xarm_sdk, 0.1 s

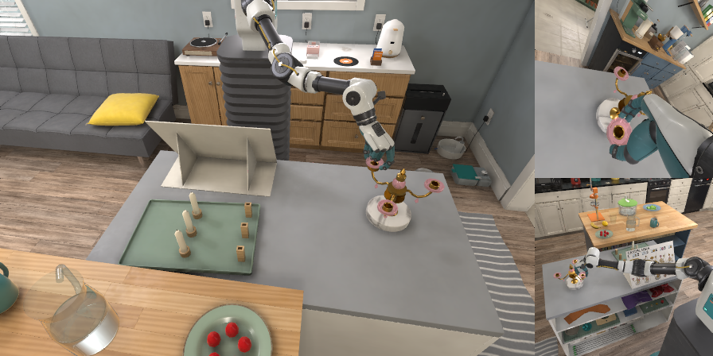R 462 -726 162, 0 1 -100, 71 -70 0, 48, tips 16 12 124, 24 74 126, 7 75 125, -10 43 56, -22 41 51. Base. Camera 218 -1523 798, -10 73 -68, 99 12 -3
arm.set_servo_cartesian([462.2, -726.4, 162.2, -179.8, -0.3, 45.5])
arm.set_gripper_position(425)
arm.move_thumb(15.8, 11.6, 124.4)
arm.move_index(23.9, 74.5, 125.6)
arm.move_middle(6.9, 74.9, 124.9)
arm.move_ring(-9.9, 43.0, 55.6)
arm.move_little(-21.7, 41.4, 50.7)
base.move(0.0, 0.0, 0.0)

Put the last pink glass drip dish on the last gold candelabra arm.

arm.set_servo_cartesian([461.5, -725.1, 154.8, -179.8, -0.3, 45.4])
arm.set_gripper_position(292)
arm.move_thumb(17.0, 33.8, 121.4)
arm.move_index(22.6, 64.5, 123.3)
arm.move_middle(6.5, 63.2, 121.3)
arm.move_ring(-10.0, 43.3, 55.3)
arm.move_little(-21.3, 41.4, 50.7)
base.move(0.1, 0.0, 0.0)
